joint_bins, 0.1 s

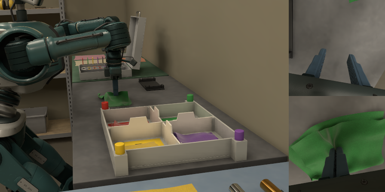R joints 99 -1 -102 92 99 -77 91, 370 96 36, 0 2 -100, 1 -100 -2, 2. L joints 106 73 -96 114 98 -97 -48, 391 339 120, -1 0 -100, -100 -1 1, 44. Torso joints 307. Base. Camera 232 -1376 401, 17 95 -25, 98 -19 -4

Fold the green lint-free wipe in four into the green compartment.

126 128 126 128 127 130 128 4 128 128 128 128 128 128 128 102 128 128 128 128
